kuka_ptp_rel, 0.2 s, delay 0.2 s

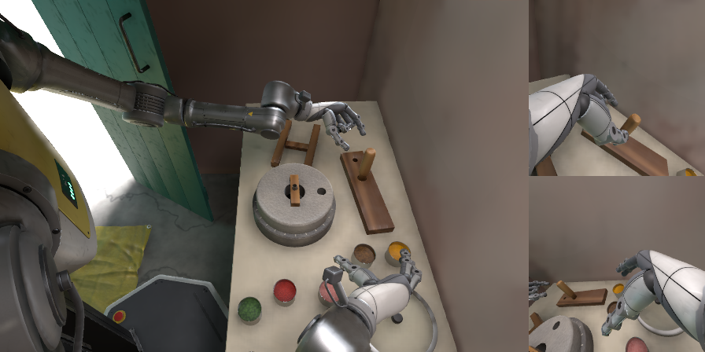R joints -17 41 6 119 -138 37 -113, 508 -318 923, 50 65 -57, 79 -61 0, 104, tips 9 -10 133, 26 112 135, 7 113 135, -11 44 71. L joints 35 17 -46 79 18 -28 90, 743 -48 891, 14 -83 -54, -98 -18 0, 36, tips 13 -15 134, 16 -87 135, 7 -47 80, -11 -43 71. Torso joints 789. Base. Camera 209 -418 1504, 34 52 -78, 81 -58 -4

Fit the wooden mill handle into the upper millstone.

R: PTP_REL {A1 0.00, A2 -0.06, A3 0.02, A4 0.08, A5 -0.09, A6 0.08, A7 0.03}
L: PTP_REL {A1 0.58, A2 -2.47, A3 0.25, A4 -3.54, A5 -0.87, A6 1.38, A7 -0.49}
L: GRIP(29.6)
